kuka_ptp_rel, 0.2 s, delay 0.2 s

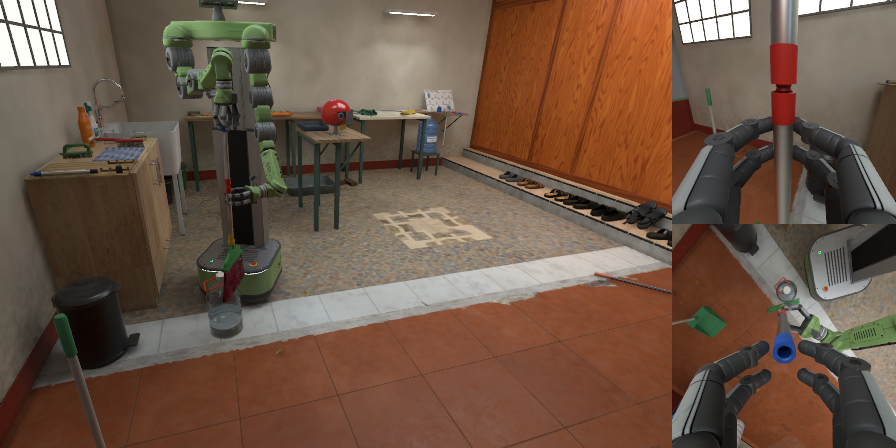R joints -43 40 53 20 60 -148 -63, 502 189 1101, 0 0 -100, -97 24 0, 31, tips 19 -23 147, 18 24 147, -18 23 147, -18 -23 146. L joints 31 10 -3 38 129 -96 -17, 497 162 785, 71 -71 0, -71 -71 0, 13, tips 18 13 146, 18 -16 145, -18 -15 146, -18 14 146. Torso joints 769. Base. Camera 2040 807 1347, -92 -9 -39, -11 99 2

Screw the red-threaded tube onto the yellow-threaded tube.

R: PTP_REL {A1 -0.11, A2 -2.68, A3 3.26, A4 -0.05, A5 1.05, A6 -1.24, A7 -23.76}
R: GRIP(31.1)
L: PTP_REL {A1 0.00, A2 0.16, A3 -0.10, A4 -0.22, A5 0.04, A6 -0.03, A7 -0.14}
L: GRIP(0.3)
